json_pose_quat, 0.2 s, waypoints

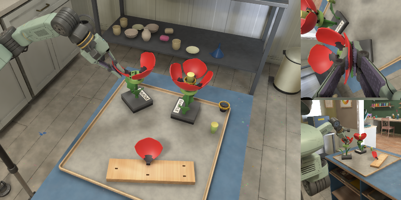R 705 357 218, 60 19 -78, -57 -59 -58, 5. Base. Camera 1080 -327 816, -25 67 -70, 94 35 0
{"arm": {"position": [0.705, 0.357, 0.218], "rotation": [0.224, -0.856, 0.396, -0.247], "gripper": 0.005}, "base": [0.000, 0.000, 0.000]}

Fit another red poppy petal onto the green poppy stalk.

{"arm": {"position": [0.707, 0.362, 0.213], "rotation": [0.218, -0.853, 0.401, -0.252], "gripper": 0.006}}
